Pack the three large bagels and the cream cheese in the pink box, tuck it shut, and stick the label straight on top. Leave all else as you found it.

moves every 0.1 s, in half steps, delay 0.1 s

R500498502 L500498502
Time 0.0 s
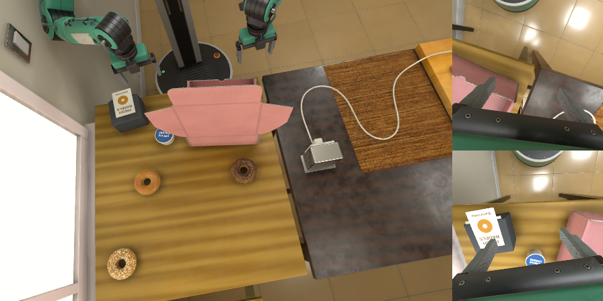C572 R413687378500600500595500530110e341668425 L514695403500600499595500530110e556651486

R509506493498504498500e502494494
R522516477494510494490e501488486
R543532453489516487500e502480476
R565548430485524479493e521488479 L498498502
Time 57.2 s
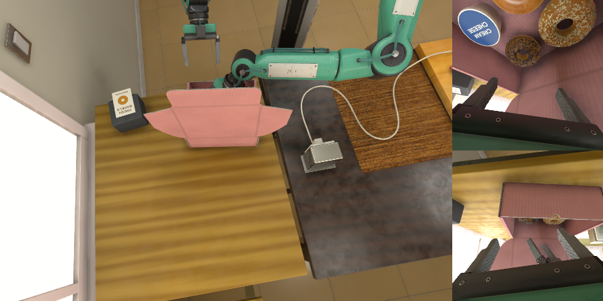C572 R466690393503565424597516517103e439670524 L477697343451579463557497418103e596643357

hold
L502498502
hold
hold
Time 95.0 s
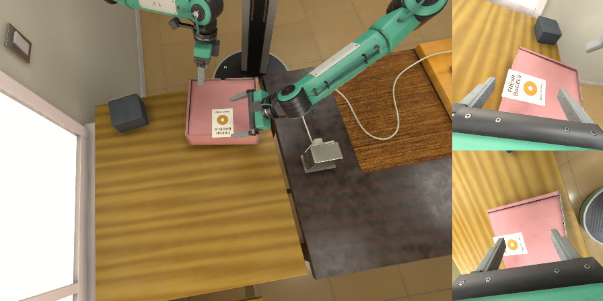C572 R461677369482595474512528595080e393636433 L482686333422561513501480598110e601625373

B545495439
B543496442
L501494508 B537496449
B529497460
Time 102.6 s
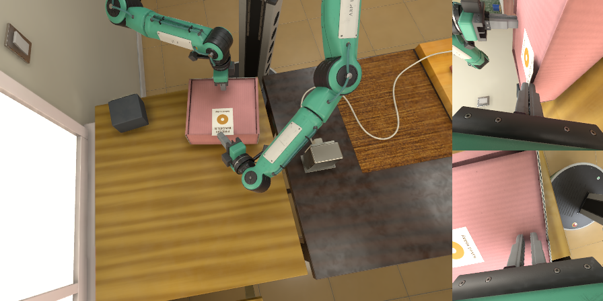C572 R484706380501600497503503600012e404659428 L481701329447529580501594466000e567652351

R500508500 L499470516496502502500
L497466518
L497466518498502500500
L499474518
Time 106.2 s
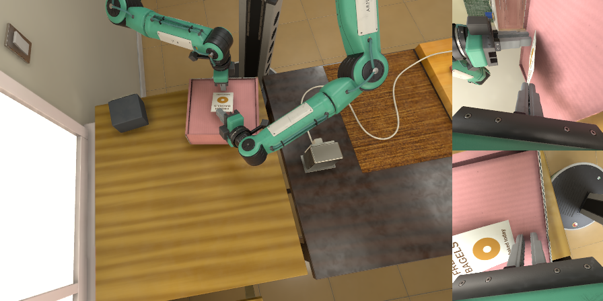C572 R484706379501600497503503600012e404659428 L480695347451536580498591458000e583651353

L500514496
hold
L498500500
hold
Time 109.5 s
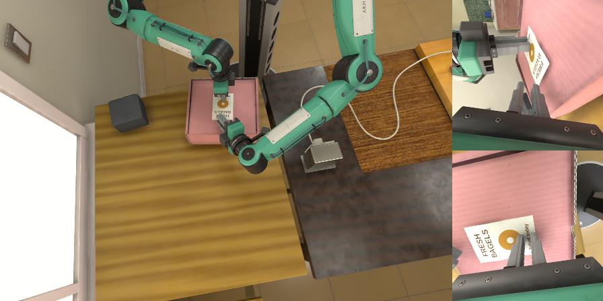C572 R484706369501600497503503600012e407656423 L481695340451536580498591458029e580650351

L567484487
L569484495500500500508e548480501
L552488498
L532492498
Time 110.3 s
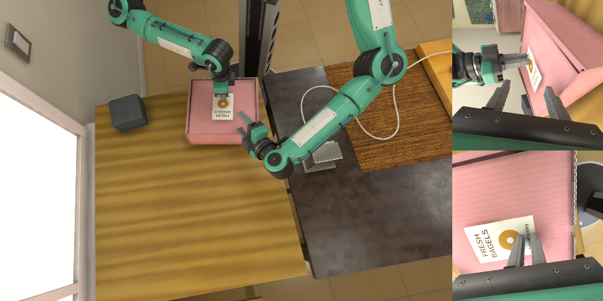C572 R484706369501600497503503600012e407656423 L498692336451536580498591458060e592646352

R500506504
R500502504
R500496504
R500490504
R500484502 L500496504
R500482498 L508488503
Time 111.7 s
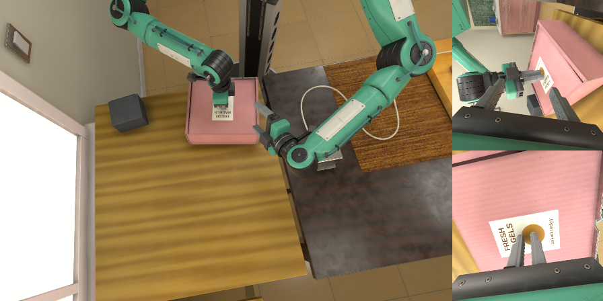C572 R484705358502600497503503600012e411653419 L512676335451536579499591458080e606638354

hold
R498502502
R498496504
R498490504
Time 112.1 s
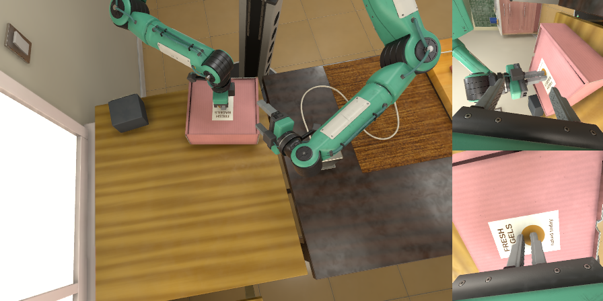C572 R484705358502600497503503600012e411653419 L513675334451536580499591459080e606637354

R498484502
R498482498
R499480488
R498486466
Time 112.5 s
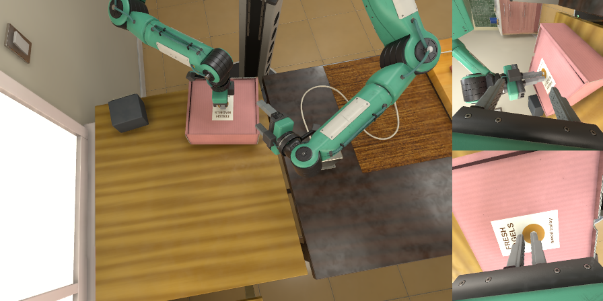C572 R483703358502600497503503600012e411652417 L513675335451536580499591459080e606637354

R500494448
R499510462
R499522486
R500520500
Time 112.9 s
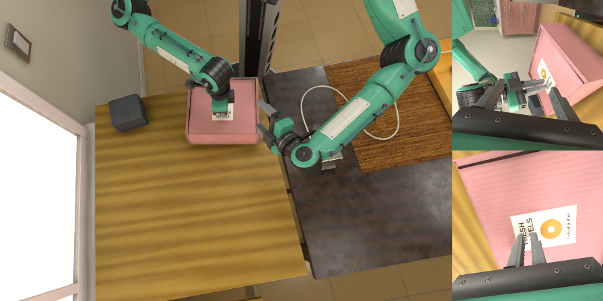C572 R483703349502600498503502600012e415650414 L513675334451536580499591459080e606637354

R498512504
R498506504
hold
R498502504
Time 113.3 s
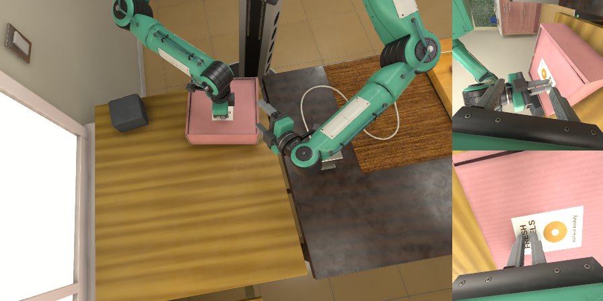C572 R483705349502600497503503600012e415651415 L513675335451536580499591458080e606637354

R498496504
R498490504
R500484506
R499476510
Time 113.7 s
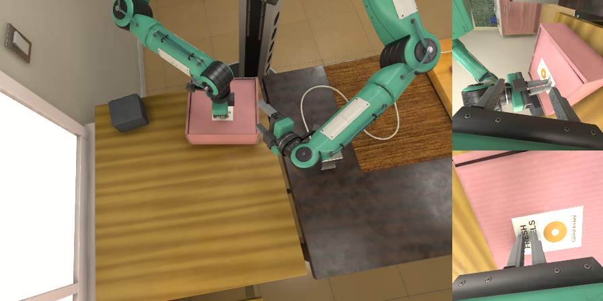C572 R483704349502600497503503600012e415650414 L513675334451536580499591459080e606637354

R499468514500500500516
R494452528
R487440545500500500529
R480438555
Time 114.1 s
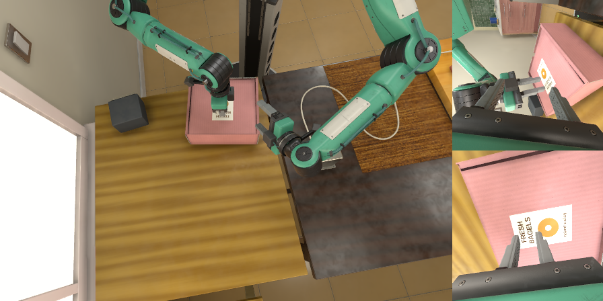C572 R483696353502600497503503600039e410649415 L513675334451536580499591459080e606637354

R478442561500500500522e457486513
R478446561
R480448559500500500510e457474509
R485458547e460460501
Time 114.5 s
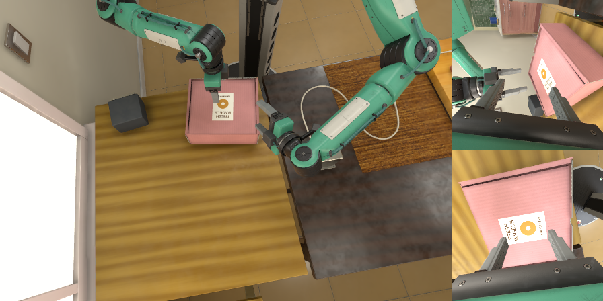C572 R478684365502600497503503600080e401645418 L513675335451536580499591459080e606638354

R490472531e468456494
R495486518e482472495
R497494508
hold
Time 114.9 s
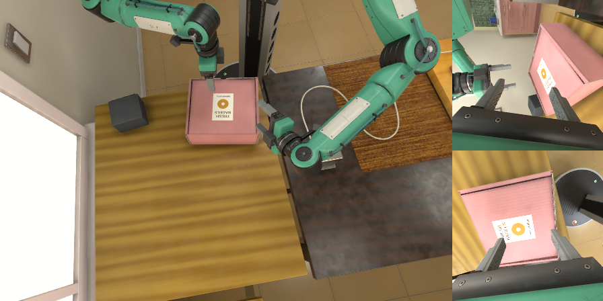C572 R476679370502600496504504600080e396639418 L513675334451536580499591459080e606637354

hold
hold
hold
hold
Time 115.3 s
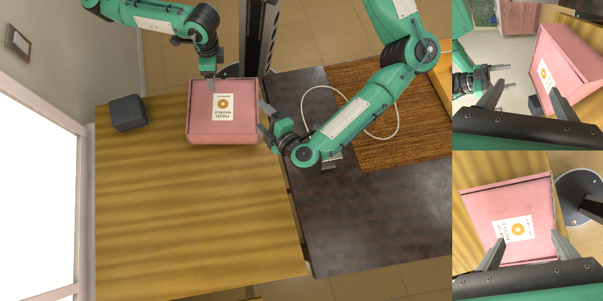C572 R476679370502600497504503600080e396639418 L513675334451536580499591459080e606637354

hold
hold
hold
hold
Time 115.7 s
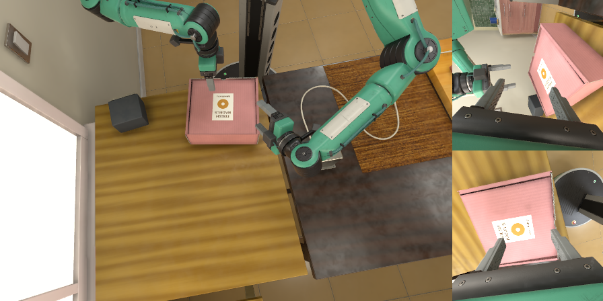C572 R476679370502600497504503600080e396639418 L513675334451536580499591459080e606637354

done
